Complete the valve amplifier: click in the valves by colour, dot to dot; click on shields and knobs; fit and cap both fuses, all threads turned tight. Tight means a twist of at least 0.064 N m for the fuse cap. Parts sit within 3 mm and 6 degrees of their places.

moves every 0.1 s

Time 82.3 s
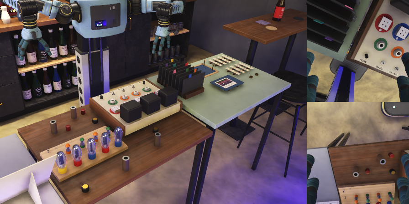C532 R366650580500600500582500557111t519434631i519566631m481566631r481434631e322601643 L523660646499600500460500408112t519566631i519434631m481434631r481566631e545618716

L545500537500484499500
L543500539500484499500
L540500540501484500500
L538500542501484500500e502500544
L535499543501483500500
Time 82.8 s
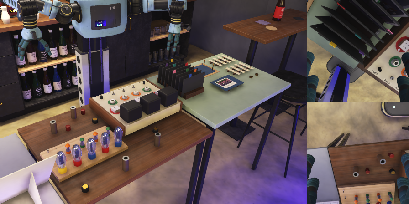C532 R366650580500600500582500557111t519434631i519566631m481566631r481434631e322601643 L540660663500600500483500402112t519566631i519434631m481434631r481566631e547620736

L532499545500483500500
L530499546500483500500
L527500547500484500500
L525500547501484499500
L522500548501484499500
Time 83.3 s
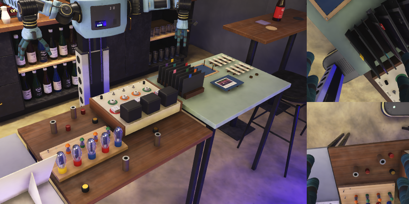C532 R366650581500600500582500557111t519434631i519566631m481566631r481434631e322601643 L551660683500600499507499400112t519566631i519434631m481434631r481566631e544622755

L518500544501485500500
L513500537501488500500
L508500526501491500500
L504499514
R500500500
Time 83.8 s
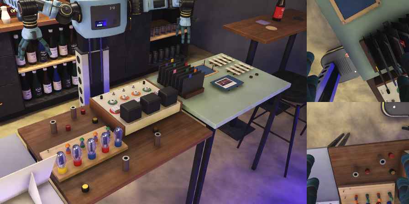C532 R366650581500600500582500557111t519434631i519566631m481566631r481434631e323601643 L555660695500600500522500402112t519566631i519434631m481434631r481566631e539624767

hold
hold
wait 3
L499500502
hold
hold
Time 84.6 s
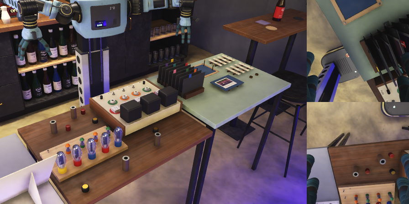C532 R366650580500600500582500557111t519434631i519566631m481566631r481434631e323601643 L555660695500600500522500402112t519566631i519434631m481434631r481566631e539624767

hold
B501499501
B505493508
B513483521
B523473535
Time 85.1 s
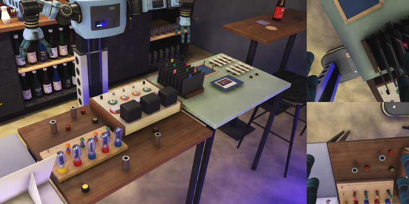C532 R371649574500600499580500560111t519434631i519566631m481566631r481434631e323601636 L554660697500600500526500404112t519566631i519434631m481434631r481566631e536624767

B531464545
L499499494 B536458553
B539455557
B539456557
B536458554
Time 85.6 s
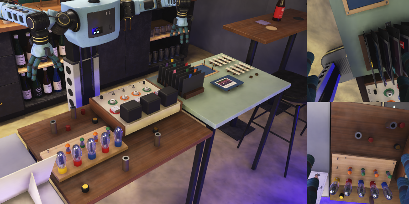C532 R391651538500600500567500574111t519434631i519566631m481566631r481434631e335601589 L550660692500600500543500410112t519566631i519434631m481434631r481566631e518624760

B531464547
B524471537
B516481524
B507492511
hold
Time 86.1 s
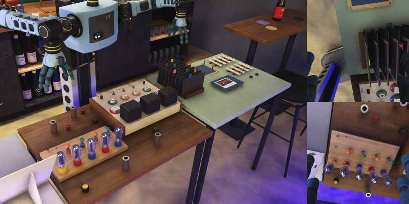C532 R409651518500600501558500582111t519434631i519566631m481566631r481434631e346601563 L547660691500600500554500416112t519566631i519434631m481434631r481566631e507624754

hold
hold
hold
hold
hold
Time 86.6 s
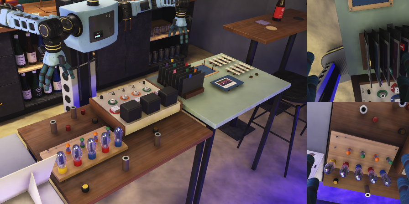C532 R409651519500600500558500582111t519434631i519566631m481566631r481434631e347601563 L548660692500600500554500416112t519566631i519434631m481434631r481566631e508624754

hold
hold
hold
hold
hold
